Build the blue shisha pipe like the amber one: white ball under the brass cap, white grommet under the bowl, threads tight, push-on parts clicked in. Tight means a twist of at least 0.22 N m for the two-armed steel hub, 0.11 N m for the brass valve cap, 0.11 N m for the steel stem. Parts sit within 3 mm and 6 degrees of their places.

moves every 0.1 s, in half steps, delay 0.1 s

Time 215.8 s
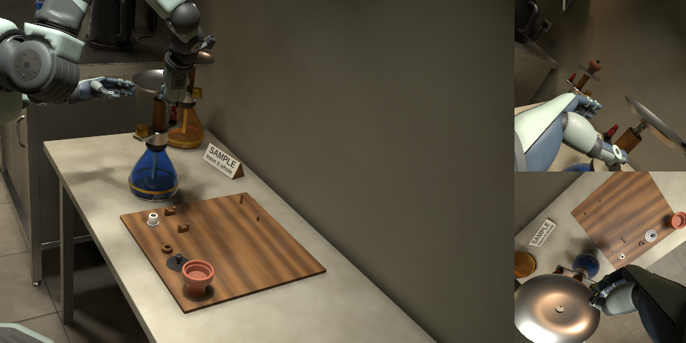C528 R464625584454547575525588461000t512534604i520544605m505543604r491536547e431532547 L435637608597500477477500403076t512505604i518417605m503416605r490417602e330617624

R498500500499500504500i498493497
R498502502499500506500
R500502502
R500504500500500502500
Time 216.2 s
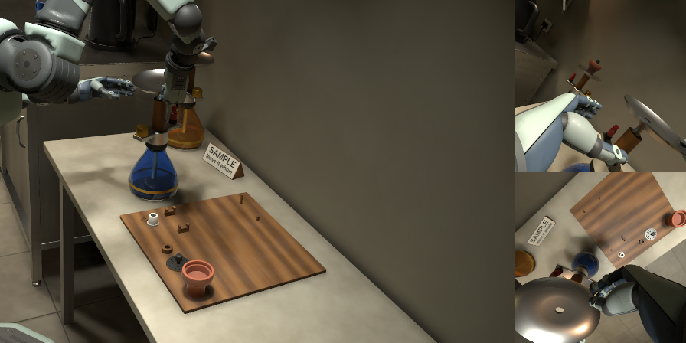C528 R464626585453546575523589460000t511533604i521543605m506543604r491536547e433533547 L435637608597500477477500403076t512505604i518417605m503416605r490417602e330617624

R498506498
R496508498
R496510499t499526487m498485490
R496512499
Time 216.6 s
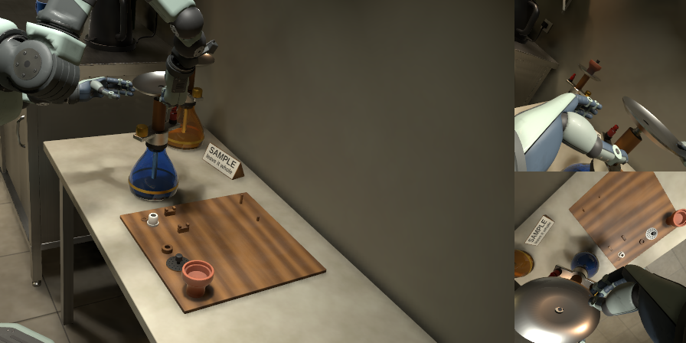C528 R464627585452546575522589460000t511533604i521543605m506543604r491536547e434533547 L435637608597500477477500403076t512505604i518417605m503416605r490417602e330617624

hold
R498500498
hold
hold
hold
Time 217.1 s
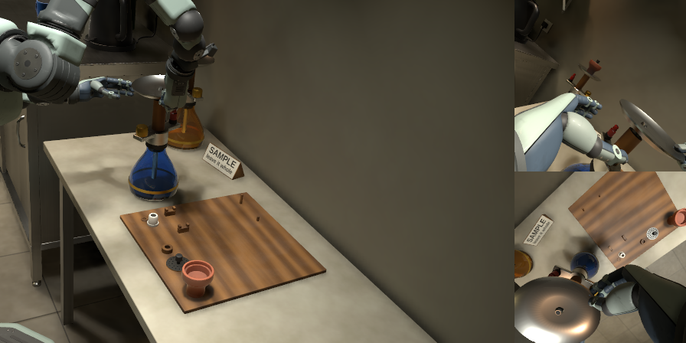C528 R464629585452546575522589460000t511533604i521543605m505543604r491536547e435534548 L435637608597500477477500403076t512505604i518417605m503416605r490417602e330617624

hold
R498502500499500504500
R500508500499500506500
R500514500497500508500t500526487m498484489
R500518498497500510500
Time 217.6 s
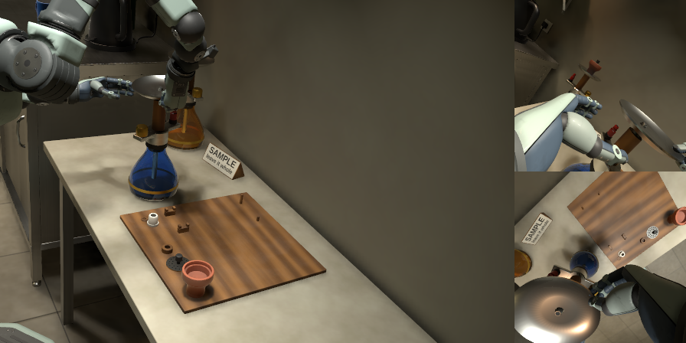C528 R464630585451545575520589459000t511533604i521543605m505543604r491536547e437535548 L435637608597500477477500403076t512505604i518417605m503416605r490417602e330617624

R498514498
R498508498500500502500
hold
hold
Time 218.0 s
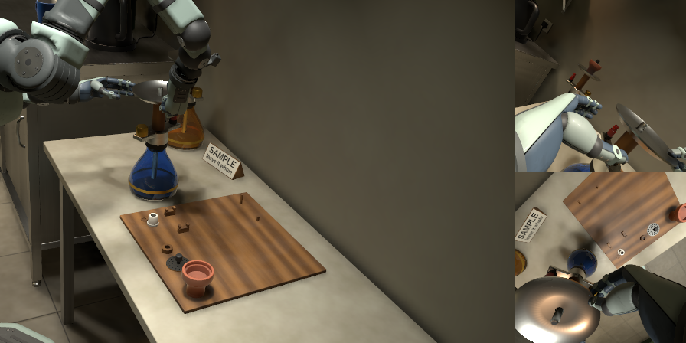C528 R464633585449545574516589457000t512533604i521543605m505543604r491536547e440537549 L435637608597501477477500403076t512505604i518417605m503416605r490417602e330617624

R496498499
hold
hold
hold
R498498498500500502500t500514495i499497499m499491495
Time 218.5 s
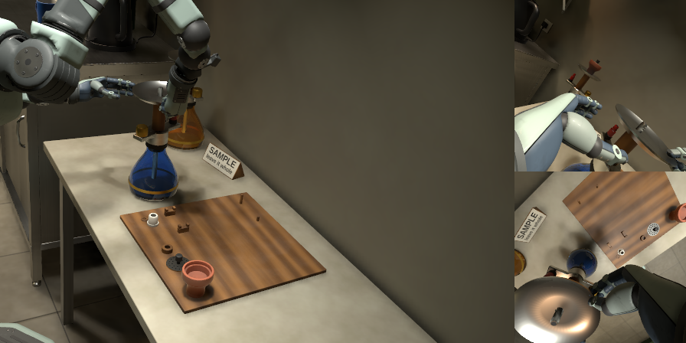C528 R464633585449545574516589457000t512533604i521543605m505543604r491536547e440537549 L435637608597500477477500403076t512505604i518417605m503416605r490417602e330617624

R498498498498500502500t500499500i500499500m500499500
Ri500501500m500501500
R498498500502500498500e497504508
Rt499500500i500502500m500502500
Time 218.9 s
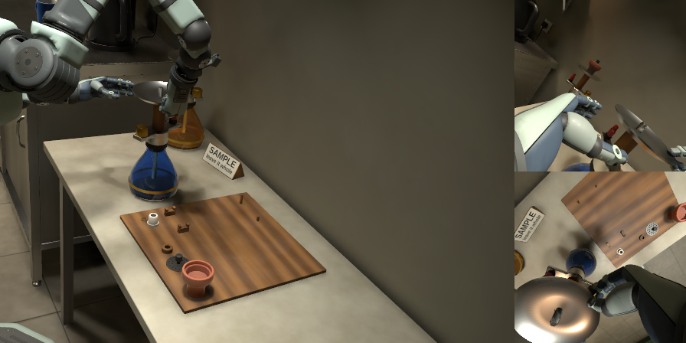C528 R464633585449545573515589456000t512531605i521544605m506544604r491536547e441537549 L435637608597500477477500403076t512505604i518417605m503416605r490417602e330617624

Rm500502500
R501500492t500496499i500506499m500506500
R506500485t500493500i500509500m500509501r500499504
R513500473500498500500t501490499i500512500m500512501
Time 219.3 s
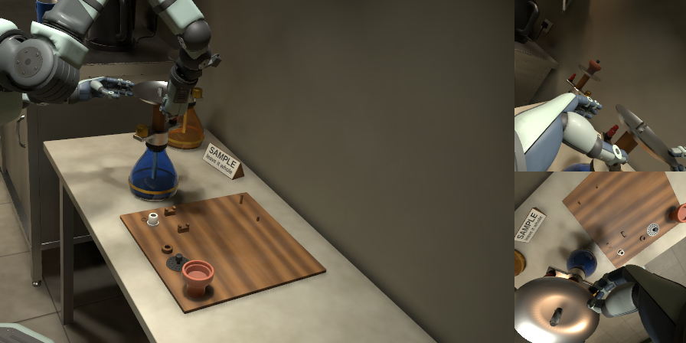C528 R465633584449544574516589457006t512529605i521547605m506548604r491536547e441538550 L435637608597500477477500403076t512505604i518417605m503416605r490417602e330617624

R519502464498494498500t501490500i499511501m500511501r500500505
R520510456495482493500r500499505
R519520458489466491500t500501500i499500500m499500500
R514530466486448484500t500499500i500501500m499501500r500499503
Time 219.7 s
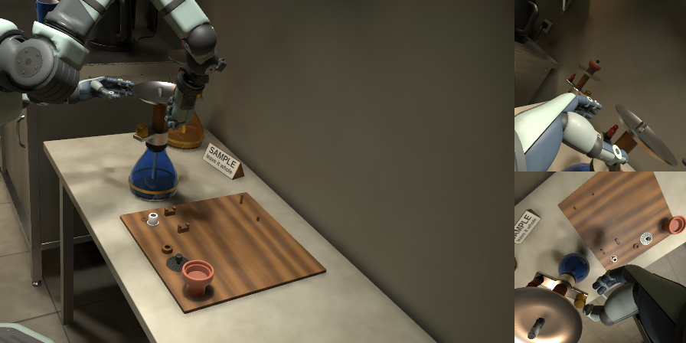C528 R469635576444548567523587457028t513519604i520559605m506560605r492534553e444538549 L435637608597500477477500403076t512505604i518417605m503416605r490417602e330617624

R505536474485434478500t500496500i500505500m500504500
R499538480483426472500t500492500i500508500m500508500
R494540485486422470500e448546578
R492542487492420469500e440550573
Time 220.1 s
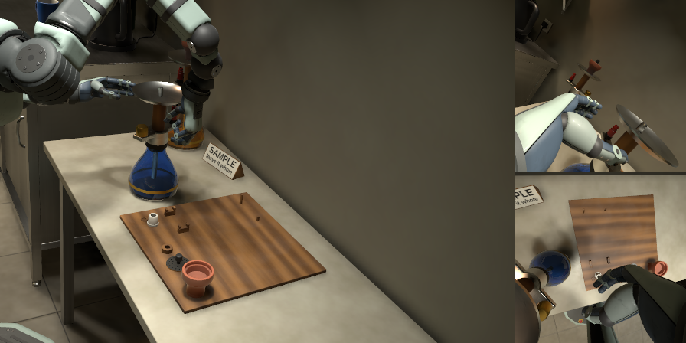C528 R470644570429565528557576468036t513515604i520564605m505564605r492534555e441545560 L435637608597501477477500403076t512505604i518417605m503416605r490417602e330617624

R492542487496420467500e436548562
R491544489502420466500e440536547
R489544489506420469500e459512519
R490544487510420469500e489490495
